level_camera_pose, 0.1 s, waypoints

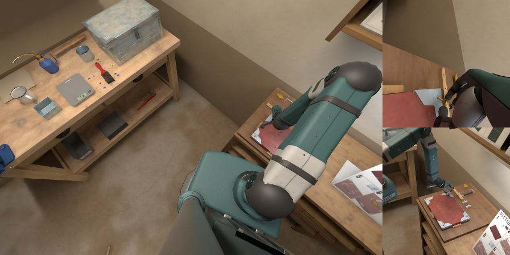R 517 848 397, 46 89 0, 11 -5 99, 7, tips 18 31 107, 18 63 108, 7 43 74. Camera 907, 0 93 36, 100 0 0
R629712349546589500511495599007t500500500i500500500m500500500

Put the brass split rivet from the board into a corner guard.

R628712348517598497543496590008
